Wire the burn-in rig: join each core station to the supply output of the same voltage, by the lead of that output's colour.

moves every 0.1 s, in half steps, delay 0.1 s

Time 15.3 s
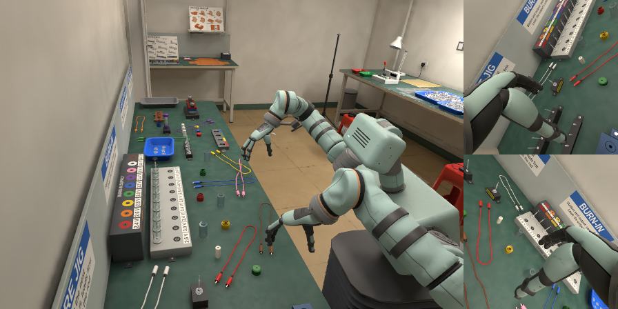C526 R524621489507600493406505467070t513497605i520578606m505581605e575602563 L534626387500600500597500474070t513503605i520422606m505419605e601604325

R460506447475542473500t500511500i500489500m500488500 L456554531500506500500t500489500i500511500m500512500
R459506444475546473500t500511500i500489500m500488500 L456556533502506502500t500489500i500511500m500512500
R459506442475546473500t500513500i500490500m500488500 L456556533502506502500t500487500i500511500m500512500
R461506443473546472500t500511500i500495500m500495500 L456558533500506500500t500489500i500511500m500512500
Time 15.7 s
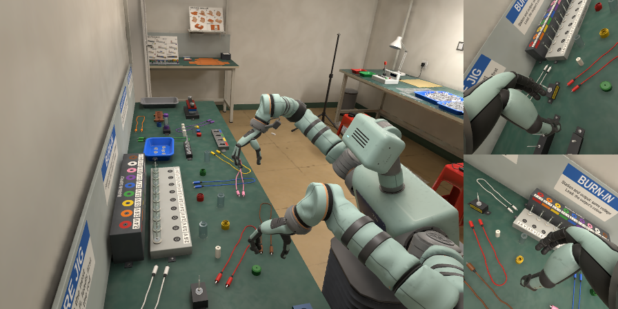C526 R515623476523593470403523497041t513511605i520564606m505566605e565599552 L524638394500600500595500470041t513489605i520436606m505434605e591607328

R461506445473546472500t500503500i500497500m500495500 L454558532500506500500t500490500i500506500m500508500
R461508445473546472500t500503500m500496500 L454558532502506502500t500497500i500504500m500505500
R461508443473546474500t500505499i500496499m500497499 L454558532502506502500t500496500m500504500
R463506443473544474500t501520495i499489497m500491497 L454556532502506502500t500496499i500504499m500503499
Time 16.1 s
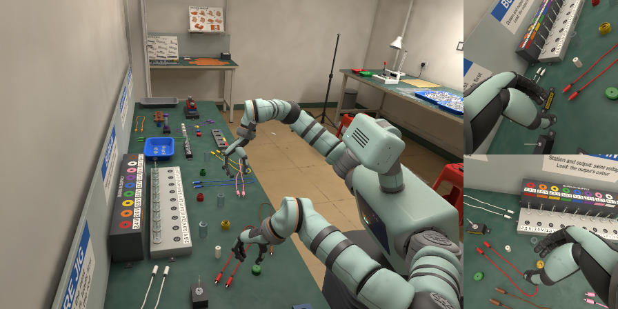C526 R505625463526579444414545523030t513517605i520560605m505561605e557598542 L513652401501600501594499465026t513481605i520443606m505442605e580613333

R465506445475542475500t500501500i500501500m500499500 L456554533500504502500t502480494i499510497m500510496
R468506452477540475500i500504501m500502501 L460550529500504502500t500496499i500502499m500502499e458528531
R476504465482532482500 L471536522t499503501i500496501m500498501
R487502476489520489500 L482522514500502502500
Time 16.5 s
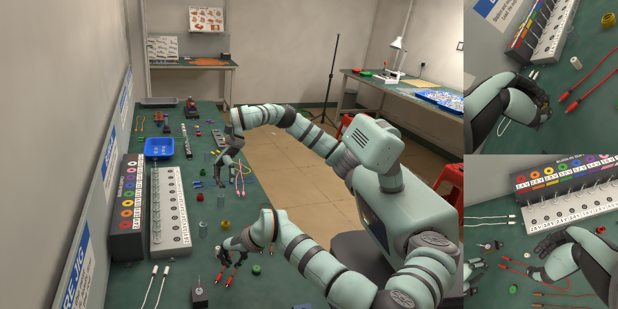C526 R498627452521563425433565537027t513520604i520560605m505560605e552599533 L504664407501600500593499463014t513473603i520447605m505447604e572619339

R497498490495510495500t500498500 L493508507
R502496498
R502496500
hold
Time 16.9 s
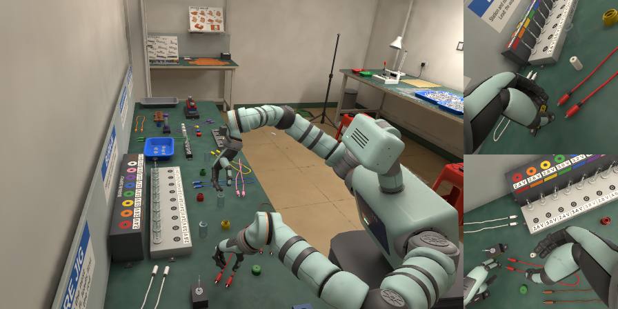C526 R497627450519561423437567538030t513518604i520561605m505561605e552599532 L503665408500600500593500462021t512477604i520444605m505444605e571620340

hold
hold
L502496500
L502494500
hold
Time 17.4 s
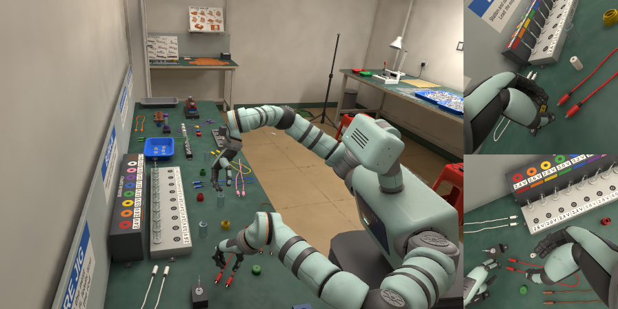C526 R497627450519561423436567538030t513518604i520561605m505561605e552599531 L503665408500600500593500462021t512477604i520444605m505444605e571620340

hold
hold
L503506504
L507518511
L510534515
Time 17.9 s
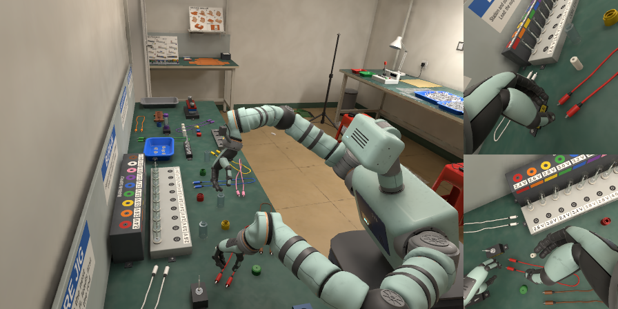C526 R497627450519561423436567538030t513518604i520561605m505561605e552599531 L503666409500600500593500462021t512477604i520444605m505444605e570621340

L510548517498498500500
L506552513
L503548506
L504538502
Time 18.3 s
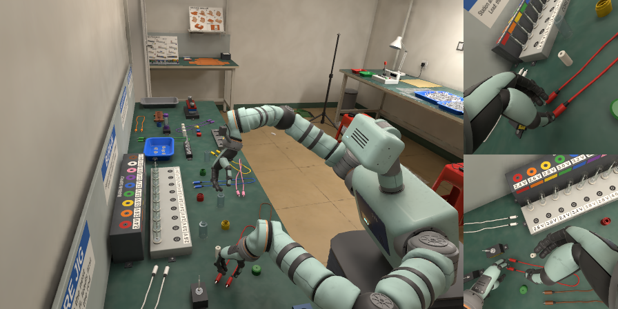C526 R497627450519561423436567538030t513518604i520561605m505561605e552599531 L504677412500600499593499463021t512477604i520444605m505444605e568626342

L504526501
L502516500
L502508500
hold
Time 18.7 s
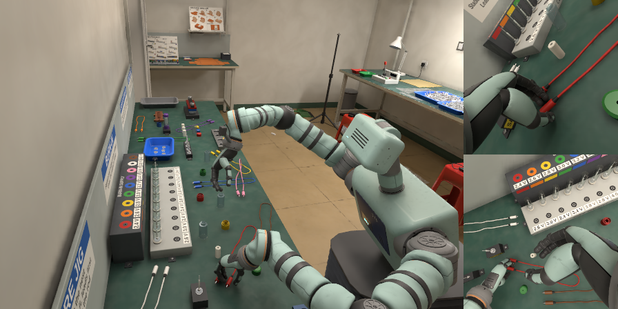C526 R497627450519561423436567538030t513518604i520561605m505561605e552599532 L504683412500600500593500463021t512477604i520444605m505444605e568629342

hold
L502498500
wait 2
L502500500
L502502500m500499501
L502504500i501500500
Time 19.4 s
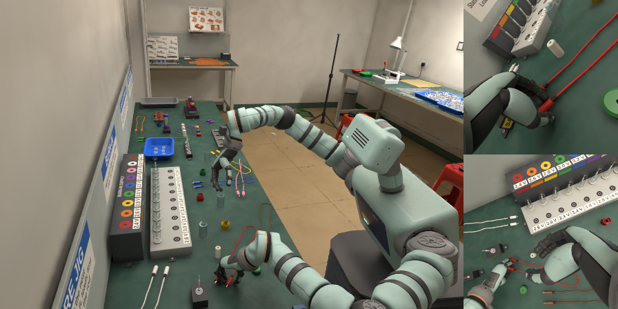C526 R497627450519561423436567538030t513518604i520561605m505561605e552599531 L504683412500600500593500463021t512477604i520444605m505444605e568629341

hold
Lt501500500
hold
hold
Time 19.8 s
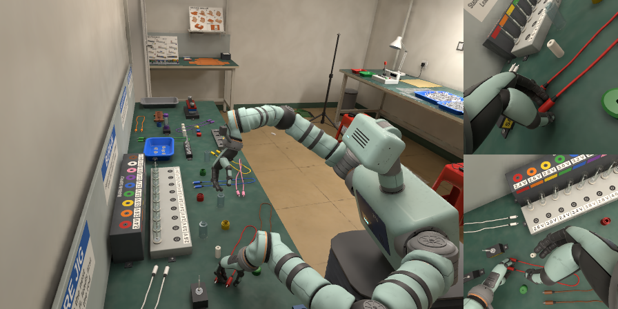C526 R497627450519561423436567538030t513518604i520561605m505561605e551599531 L504683412500600500593500463021t512477604i520444605m505444605e568629341

L502502500
Lt501498500i500502500m500502500
L502500500t500496500i500505500m500505500
Lt500495500m500505500
Lt500496500i500506500m500505500
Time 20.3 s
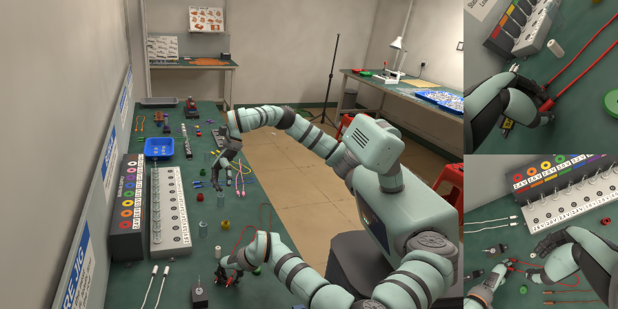C526 R497627450519561423436567538030t513518604i520561605m505561605e551599531 L504683412500600500593500463015t513474604i521446606m505448605e567629342

Lt500496500i499507500m500505500
Lt500496500i499507500m500505500
L504502501t500501500i499508499m500500499
Lt500499500i500506499m500502499
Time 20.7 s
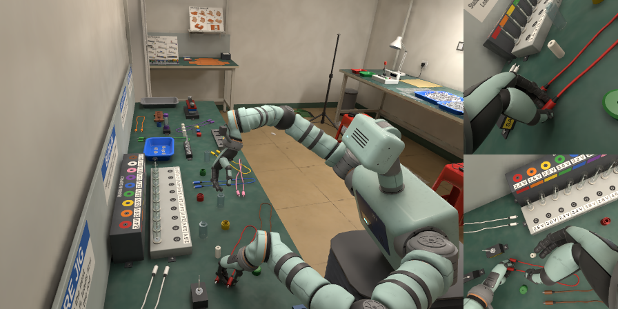C526 R497627450519561423436567538030t513518604i520561605m505561605e552599531 L504683412500600500593500463010t513473605i520451607m505451606e568629342

Lt501492498i499505498m500505498
Lt502484495i498507497m499507497
Lt502481493i498509496m499508496
hold
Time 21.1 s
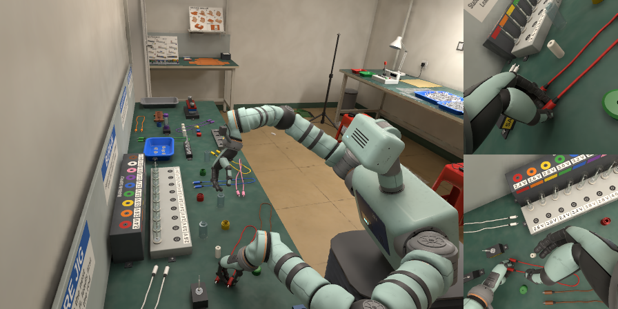C526 R497627450519561423436567538030t513518604i520561605m505561605e552599531 L504683412500600500593500463007t513472604i520452606m505453605e567629342

hold
R502500496 L504490501t502483494
R503506492 L504474501
R506512487 L502448500500500502500
R506516481 L502426500502500502500
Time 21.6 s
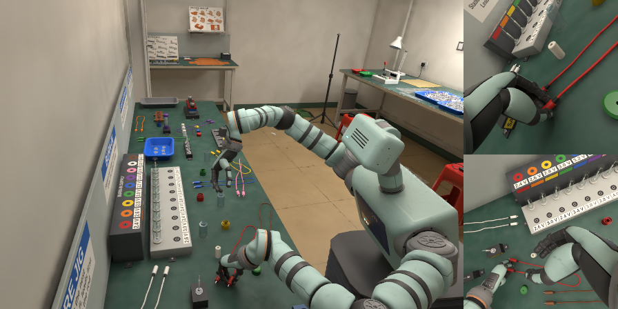C526 R497628449519561423436567538030t513518604i520561605m505561605e551599531 L504680412500600500593500463007t513472604i521452606m505453605e568626341

R505520474e492504483 L501422504507496509500
R506522472 L501430510514492518500
R506522472 L500440514525488527500
R505524474500500502500 L500454518532484536500
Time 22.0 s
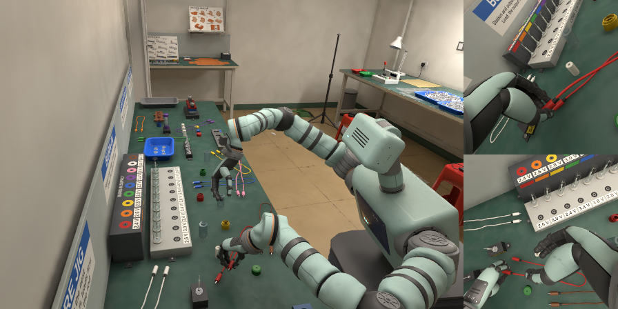C526 R498633443519561423436567538030t513518604i520561605m505561605e549600527 L504664413490599507594512467007t513472604i521452606m505453605e571622339

R505524474 L499458520535482543500
R503524474 L499460522537482543500
R505522474 L499462522535484543500
R505520476 L499466522533484541500
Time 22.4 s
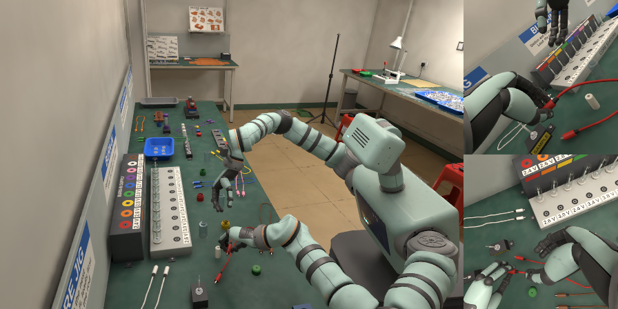C526 R498639437518561423436567538030t513518604i520561605m505561605e547602524 L502655418458586528588547488007t513472604i521452606m505452605e573630335

R504514482 L500472518526488532500e491546507
R503508490 L500480512518492520500
R504502497 L503490506509496511500
L502496502503498504500
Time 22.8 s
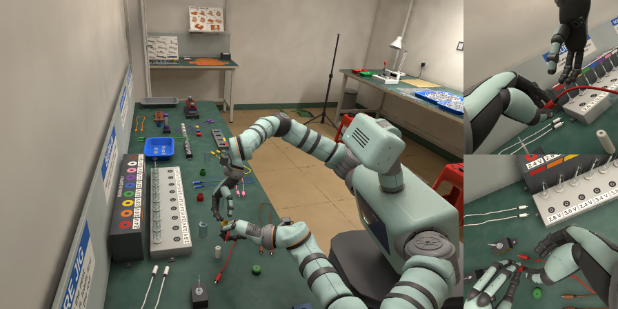C526 R499642433518561423436567538030t513518604i520561605m505561605e546603522 L501649422440570538577564503007t513472604i521452606m505452605e572637336

hold
hold
hold
hold
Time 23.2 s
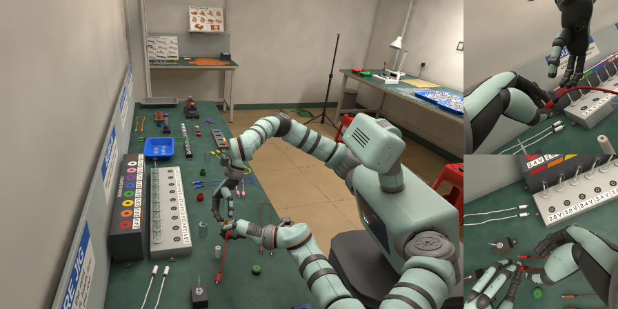C526 R499642433518561423436567538030t513518604i520561605m505561605e546603522 L501649422439569538576565504007t513472604i521452606m505452605e572637336

hold
R502502496
R505508489
R506516481
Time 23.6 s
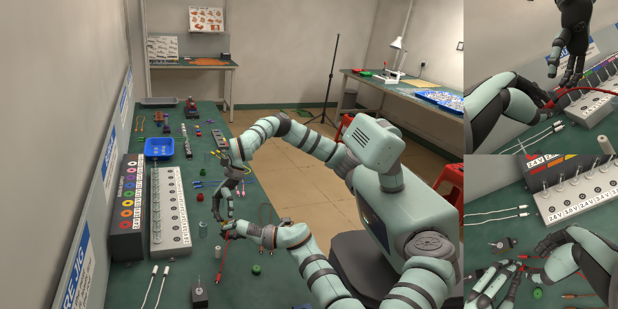C526 R499643433518561423436567538030t513518604i520561605m505561605e546603521 L501649422439569538576565504007t513472604i521452606m505452605e572637336

R509522475500498498500
R509520475
R507516477
R506508485
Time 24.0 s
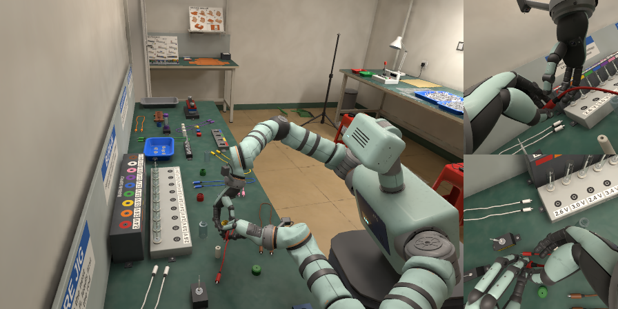C526 R500648427520561423436567537030t513518604i520561605m505561605e544605517 L501649422439569538576565504007t513472604i521452606m505452605e572637336

R505504493
hold
hold
Rt500503500i500497500m500498500
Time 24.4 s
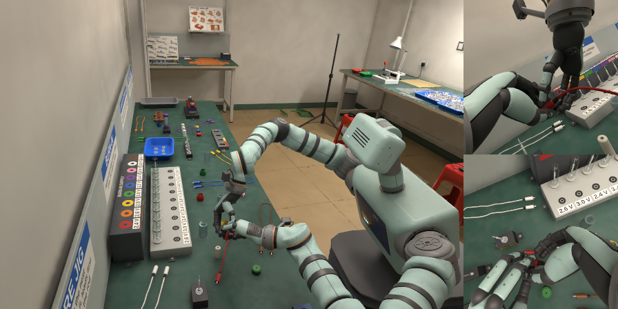C526 R501649425520561423436567537030t513518604i520561605m505561605e544605516 L501649422439569538576565504007t513472604i521452606m505452605e572637336

Rt500505500i500495500m500495500
Ri500494500
Rt500504500i500494500m500495500
Rt500504500i500494500m500495500
Ri500494500m500495500
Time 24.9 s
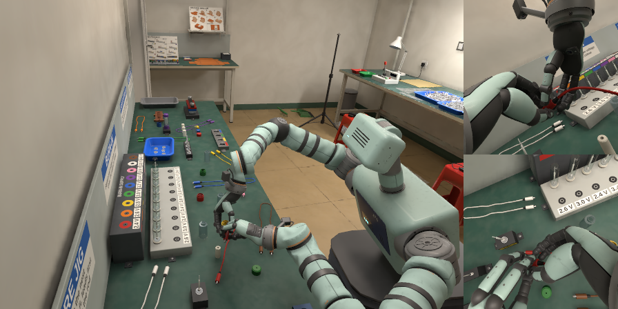C526 R501649425520561423436567537018t513524604i520554606m505555605e544605516 L501649422439569538576565504007t513472604i521452606m505452605e572637336

Rt500503500i500494500m500495500
Rt500504500i500494500m500495500
Rt500504500i500494500m500495500
Rt500501500i500498499m500495500
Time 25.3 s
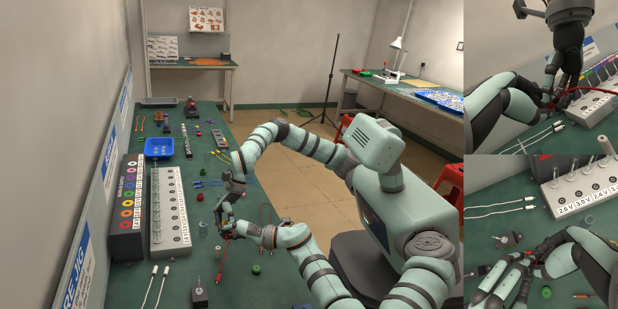C526 R500649425520561423436567537008t513527605i520548606m505549605e544605516 L501649422439569538576565504007t513472604i521452606m505453605e572637336

Rt500499500i500499499m500497500
Rt500506498i499494498m500499499
Rt501511497i499492498m500498498
Rm500497498
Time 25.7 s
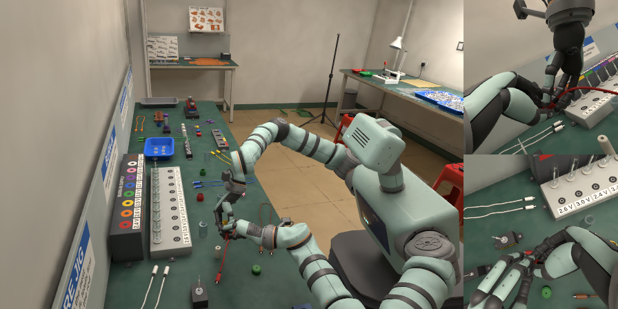C526 R500649425520561423436567537007t513527604i521547606m505547606e544605516 L501649422439569538576565504007t513472604i521452606m505453605e572637336

hold
L504498502
hold
hold
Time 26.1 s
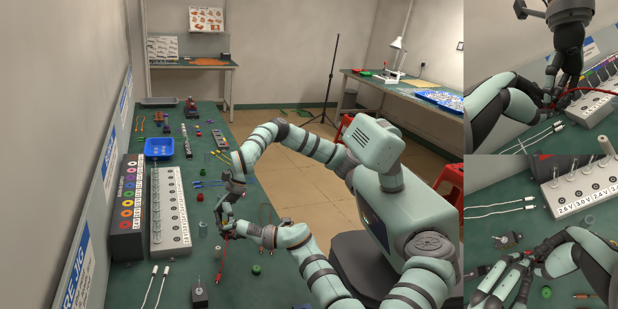C526 R501649425520561423436567537006t513528604i521546606m506547605e544605516 L501649422439569538576565504007t513472604i521452606m505453605e572637336

Lt502485495i498507498
Lt501494498i499503499m500503499
Lt500501500i500500499m500499500
Lt500501500i500499500
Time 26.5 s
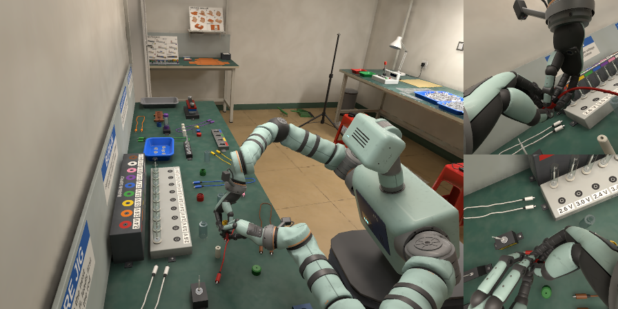C526 R501649426520561423436567537006t513528604i521546606m506547605e544605516 L501649422439569538576565504009t513473605i521451606m505452605e572637336

Lt500501500i500498500m500498500
Lt500502500i500498500m500498500
Lt500504500i500495500m500495500
Lt500505500i500492500m500494500
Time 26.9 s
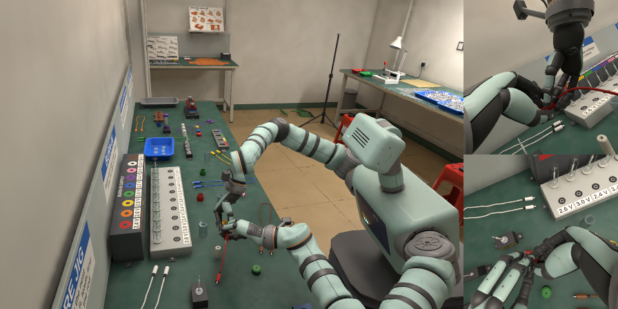C526 R500649425520561423436567537005t513529604i521546606m506547605e544605516 L501649422439569538576565504014t512475605i521449605m505449605e572637336

Lt500502500i499492500
Li499494499
Rm499495498 Li500499500
L506490499i500502500
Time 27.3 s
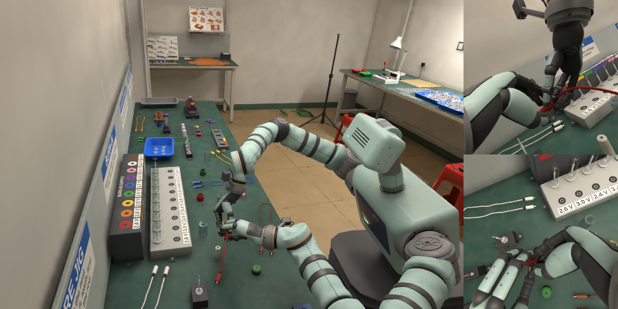C526 R501649425520561423436567537005t513528604i521545606m505547605e544605516 L501650422439569538576565504022t512478605i520441605m505444605e572637336

L513484494
R504496502t502510497i498494497m500495497 L522474487498500498500
R506496503502498502500 L529468481497500496500
R513494512507490507500i498494498 L518482482492502487500
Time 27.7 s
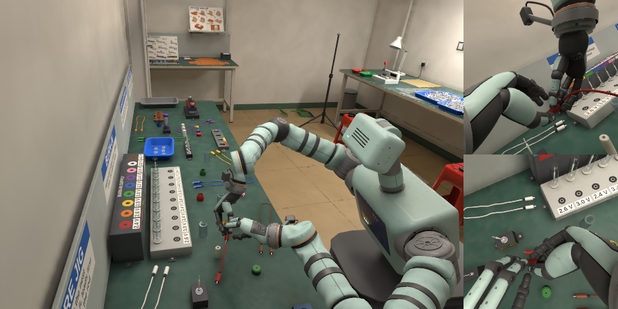C526 R501649426520562424436567537004t513528604i521544605m505547605e544605516 L505645419440571537577564504021t512478605i520444605m505444605e575633333

R521492525513480512500 L502504484485502476500
R532492536520472517500t502511497 L486524486476504467500
R541490544525464521500 L475538489473504460500
R544488548527460524500t502512496i497493497m500495497 L471544490471504458500
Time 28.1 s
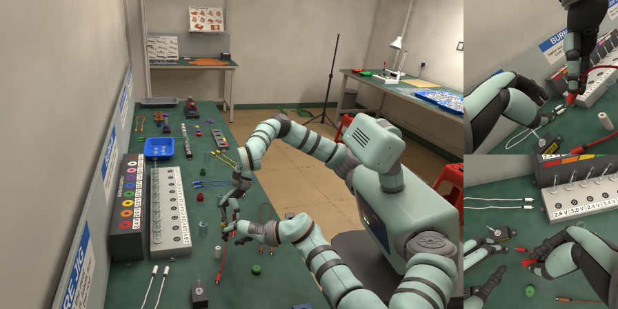C526 R507649433525574438421553531004t513529604i521545606m505547605e547602522 L503651415460588526590543493021t512478605i520444605m505444605e575626335

R544488548529458524500m500494497 L469546490471506458500
R545490546529458524500 L471544492471504458500
R543490542527462522500 L473542492473504460500
R534490535520470517500 L479532493480504469500e469494540
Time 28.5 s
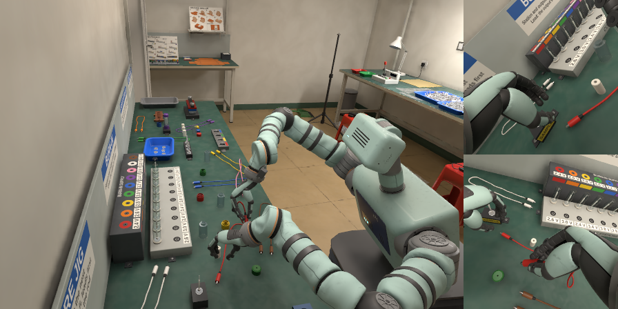C526 R516647444525590463406532513004t513529604i520545606m506547605e551598529 L497662412491599507598510484021t512478605i520444605m505444605e567622344

R523494523513480512500 L488520496486502480500e478498529
R513496512507490505500 L496508499493500491500e485500520
L500502500
R504496501
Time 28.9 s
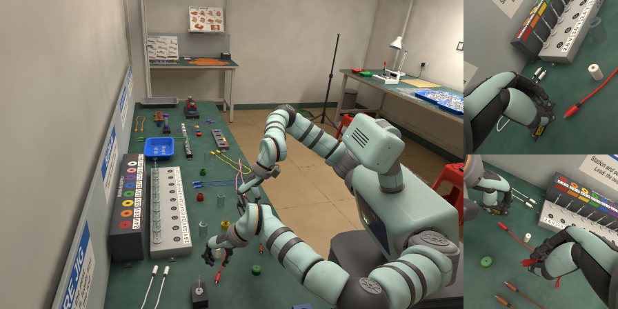C526 R519647448523593471404526506004t513529604i520545606m506547605e552598531 L495665411500600500598500482021t512478605i520444605m505444605e564621347

hold
hold
L503502504
L505512509498500500500
L504530515
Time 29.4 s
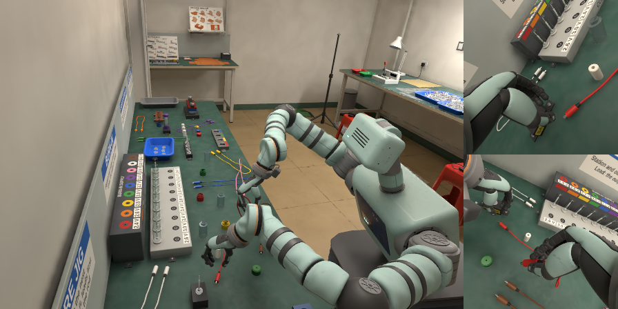C526 R519647448524593471404526506004t513529604i520545606m506547605e552598531 L496666412500600500598500482021t512478605i520444605m505444605e564622348

L504546517498502502500
L503550510
L503546504
L504536502
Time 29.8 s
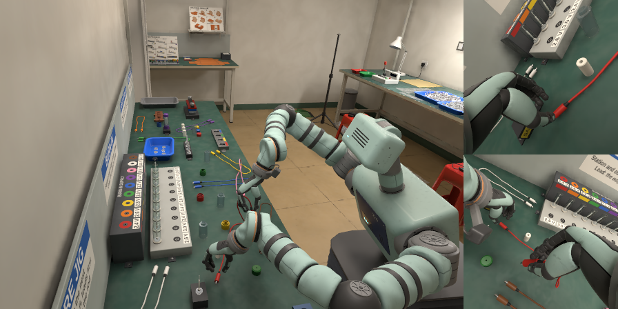C526 R519647448524593471404527506004t513529604i520545606m506547605e552598531 L496677415500600499598500482021t512478605i520444605m505444605e562628349

L502528500
L502518500
L502510500
hold
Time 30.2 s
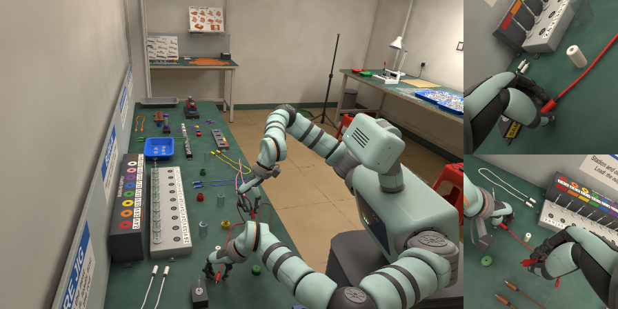C526 R519647448524593471404527506004t513529604i520545606m506547605e552598531 L496683415500600499598500482021t512478605i520444605m505444605e562631349

L502498500
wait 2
L502500500
L502502500
hold
L502502500
